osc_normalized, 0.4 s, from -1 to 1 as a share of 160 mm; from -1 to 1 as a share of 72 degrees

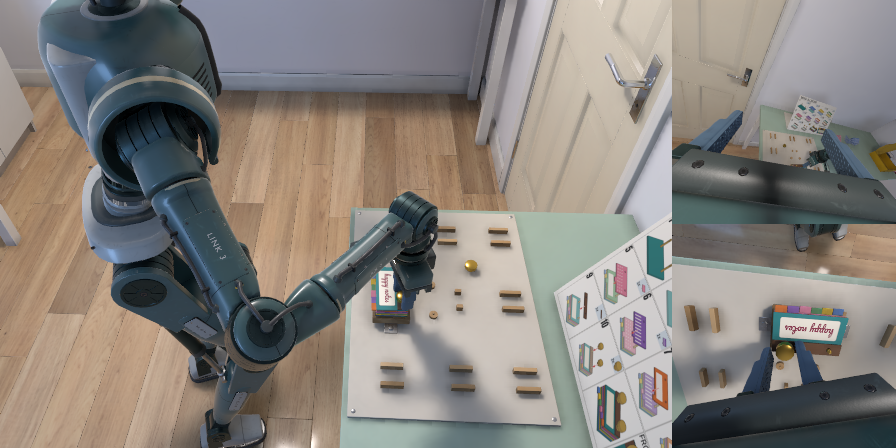R 395 -363 63, 0 1 -100, 3 100 1, 31. L 436 99 562, 72 -60 -36, -54 -80 27, 110. Base. Camera 105 -922 915, 19 66 -73, 95 -30 -1

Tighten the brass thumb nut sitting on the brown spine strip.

[0.000, 0.003, -0.002, 0.000, -0.005, 0.625, 0.43, 0.000, 0.000, 0.000, 0.000, 0.000, 0.000, -1.00, 0.000, 0.000, 0.000]
